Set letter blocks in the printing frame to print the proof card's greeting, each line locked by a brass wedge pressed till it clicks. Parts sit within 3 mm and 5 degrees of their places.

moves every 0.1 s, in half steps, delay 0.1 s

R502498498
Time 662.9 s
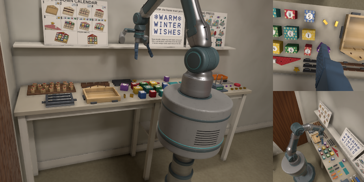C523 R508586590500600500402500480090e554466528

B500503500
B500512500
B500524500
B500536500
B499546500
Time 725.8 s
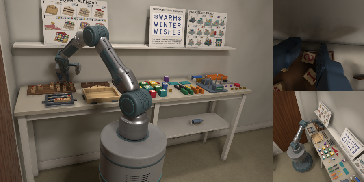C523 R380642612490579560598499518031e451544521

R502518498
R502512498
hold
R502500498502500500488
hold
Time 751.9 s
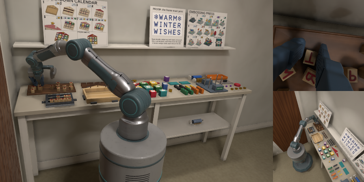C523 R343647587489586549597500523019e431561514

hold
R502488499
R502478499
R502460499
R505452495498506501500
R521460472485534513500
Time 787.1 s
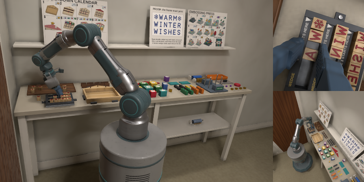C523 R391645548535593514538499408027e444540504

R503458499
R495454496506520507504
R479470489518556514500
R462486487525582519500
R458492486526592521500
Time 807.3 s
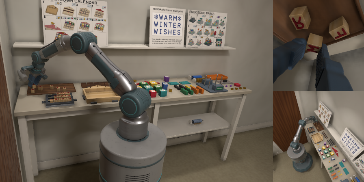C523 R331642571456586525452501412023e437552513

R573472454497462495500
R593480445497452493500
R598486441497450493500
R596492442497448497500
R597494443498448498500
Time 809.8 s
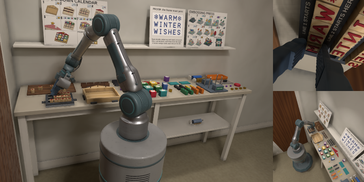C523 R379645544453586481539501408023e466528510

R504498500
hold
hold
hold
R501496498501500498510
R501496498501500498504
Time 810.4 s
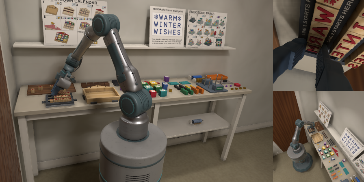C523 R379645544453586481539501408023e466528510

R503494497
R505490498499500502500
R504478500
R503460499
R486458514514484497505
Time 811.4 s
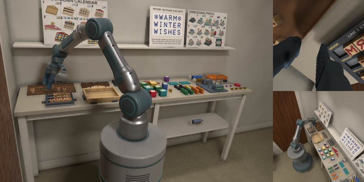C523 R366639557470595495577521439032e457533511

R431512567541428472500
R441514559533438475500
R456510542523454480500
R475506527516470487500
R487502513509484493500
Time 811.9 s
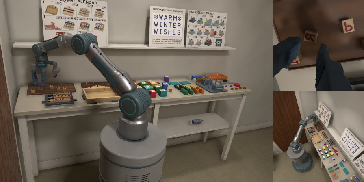C523 R351642571490599512599511494032e438554516

hold
hold
hold
R500506498
R500514496500502502500
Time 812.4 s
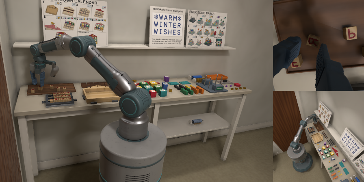C523 R349642573491599515600509499032e435557517

R500522496
R502522498
R502520500
R504514500
R504506498
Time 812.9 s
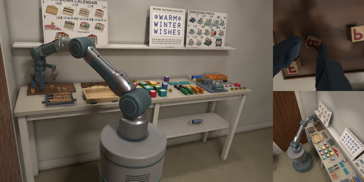C523 R349648572491599514600510498032e434559517

R502500498500500500487
R502496498
hold
hold
R502496498
R502488498
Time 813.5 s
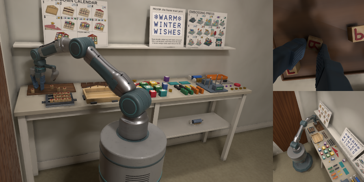C523 R349649572491599514600509498023e434559517

R502478498
R502460498
R508450492500504500500
R532448461496530498500
R560456423492560496500
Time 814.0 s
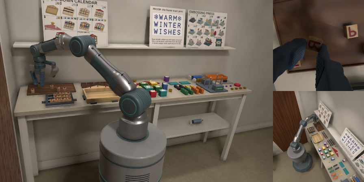C523 R350641571491599514599510495023e436557516

R576466400491578495500
R578478395492584494500
R578492396494584492500
R576502397494584490500
R568510409497574490500
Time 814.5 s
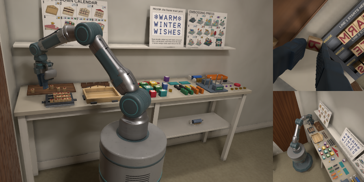C523 R368636546504599511572505431023e446539504

R557514427499560492500
R539512449499540494500
R524508470499524497500
R511502485499512497500
hold
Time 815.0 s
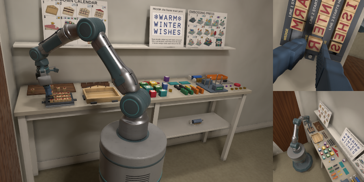C523 R379639532512599507539501408023e450533497

hold
hold
R503510499497500501500
R503522499496500500500
R502524501
R500518500499500502500
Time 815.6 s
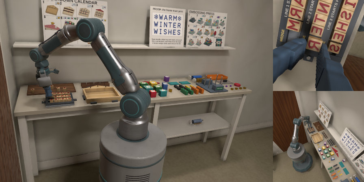C523 R379642532513599505539499408023e449534498

R501514498
R503512499
R504506500
R504502500
R504500500
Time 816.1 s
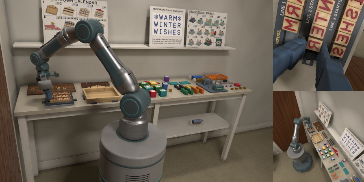C523 R379646532512599504539499408023e448535499

R506500500
hold
hold
hold
R503498499500500500510
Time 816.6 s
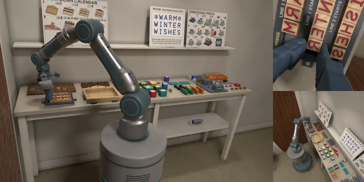C523 R379647532512599504539499408023e448535499

R503498497500500500504
R503496497
R503492497
R503484499
R501468498
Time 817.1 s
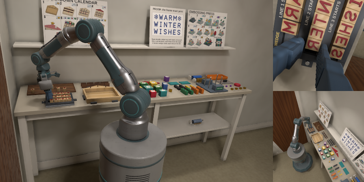C523 R380646532512599504539499408027e448535499

R502454505499500502504
R507462540499504508500
R514478581498508516500
R516494605495512517500
R517498607495512519500
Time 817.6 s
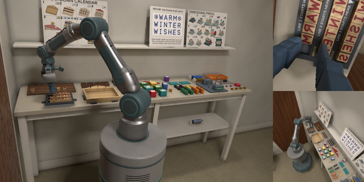C523 R381639543505600502535500406031e453532501

R516504605495512520500
R517506602496510520500
R514508590497510516500
R511508572499508512500
R508508546500506508500
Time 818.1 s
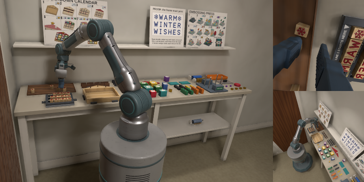C523 R385641569490599497526500403031e458535515

R505504528500502506500
R503500511
R503498503
hold
hold
R502506499500502500500
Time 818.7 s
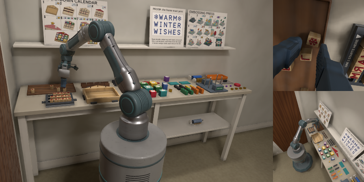C523 R385642575486599497524501403031e458537519

R502514499
R502522499
R502522499
R502520499
R502512499
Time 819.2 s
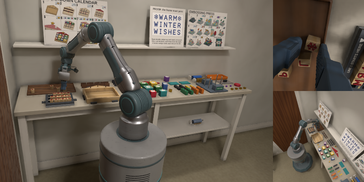C523 R386647575486599497524501403031e457538521

R500506498
hold
hold
R502496499500500500488
hold
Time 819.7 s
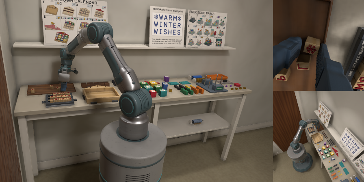C523 R385649575486599497524501403031e457539521

hold
hold
R502496499
R502488499
R502478499
R502462499
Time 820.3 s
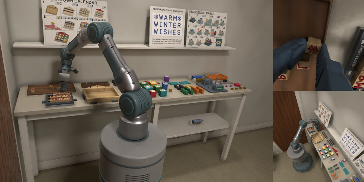C523 R385648575486599497524501403023e457539521

R500450492
R488454456500494500500
R475468414500488500500
R466482388500484500500
R467488387500486500500
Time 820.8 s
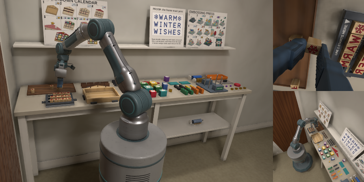C523 R382639563486599497529501404023e459534515

R471496403498488499500
R477502423497488501500
R485502448497492501500
R493502467
R498500484500498500500
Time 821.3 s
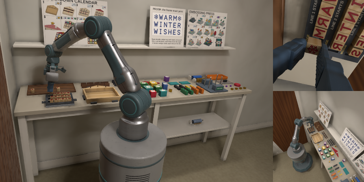C523 R375639543487599495538501407023e457531504

hold
R503496499
hold
hold
hold
R501510498496500500500
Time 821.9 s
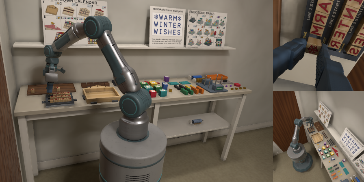C523 R375639542487599495538501408023e457530504

R501520498494502500500
R500524500
R501516498497500501500
R503514497
R503512499
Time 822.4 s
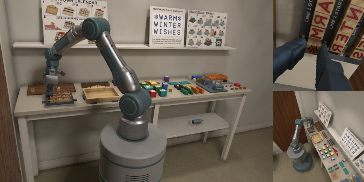C523 R375644542487599492538497408023e455533506

R503510499
R504506500
R508502501
hold
hold
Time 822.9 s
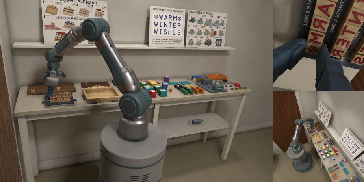C523 R376646542487599492538497408023e454533506

R503498499
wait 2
R503498499500500500510
R503498499500500500504
R503494497
R503490497
R501476498
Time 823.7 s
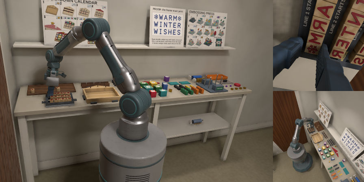C523 R376646542487599491538497408027e454533506

R501458498
R526446504498514499504
R571442515497538497500
R608446526496556492500
R622452530496562491500
